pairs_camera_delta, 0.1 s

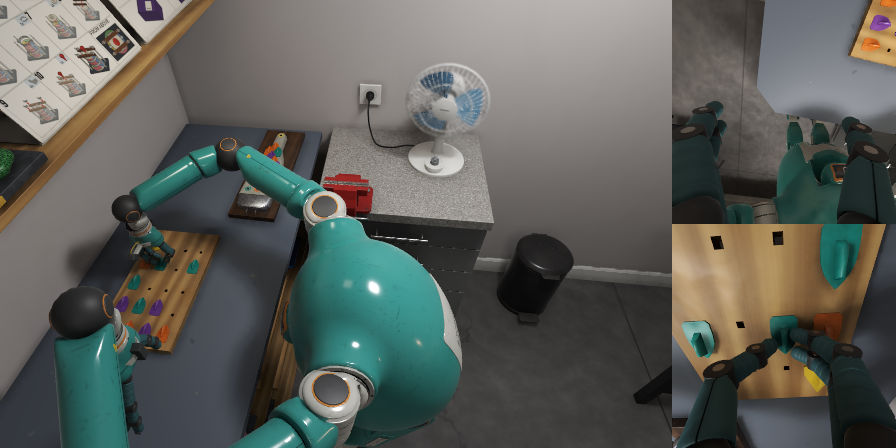R -524 103 1236, 2 61 80, -99 -9 10, 14, tips 0 -16 145, 12 15 147, -12 15 147. L -341 281 732, 2 69 73, -2 -73 69, 126, tips 0 75 145, 12 -74 147, -12 -74 147. Base. Camera 1002, -2 -69 -73

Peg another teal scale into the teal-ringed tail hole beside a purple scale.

R: position x=+0 y=+0 z=+0 grip=-7 thumb thumb_x=+0 thumb_y=+3 thumb_z=+1 index index_x=+0 index_y=-5 index_z=+0 middle middle_x=+0 middle_y=-5 middle_z=+0 | L: position x=+0 y=+0 z=+0
